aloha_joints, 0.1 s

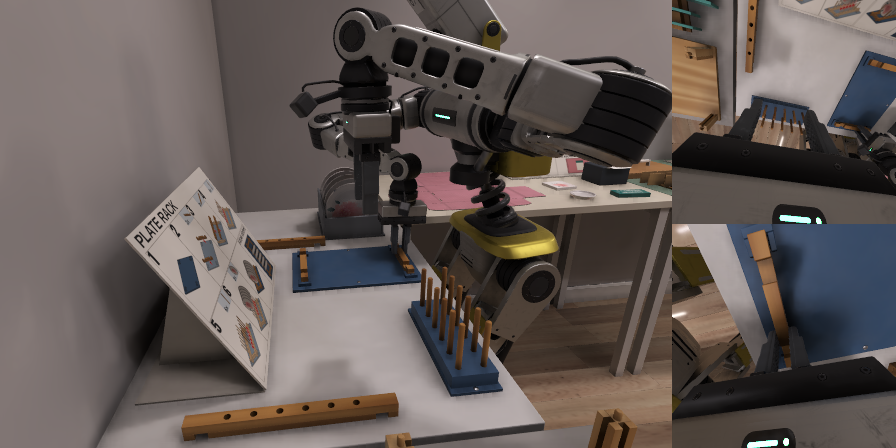R joints 81 10 -112 132 -114 80 40, 201 -17 32, 4 0 -100, 100 -8 4, 15. L joints 110 70 -87 109 -76 108 37, 380 330 282, -1 0 -100, -8 -100 0, 59. Torso joints 401. Base. Camera 518 854 447, -16 -92 -35, -98 19 -3
[1.915, 1.220, -1.515, 1.899, -1.326, 1.892, 0.637, 0.54, 1.419, 0.176, -1.947, 2.301, -1.985, 1.404, 0.705, 0.14, 0.401, 0.000, 0.000, 0.000]

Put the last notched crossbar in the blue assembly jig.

[1.915, 1.220, -1.515, 1.899, -1.326, 1.893, 0.637, 0.54, 1.419, 0.177, -1.947, 2.302, -1.986, 1.404, 0.705, 0.00, 0.401, 0.000, 0.000, 0.000]
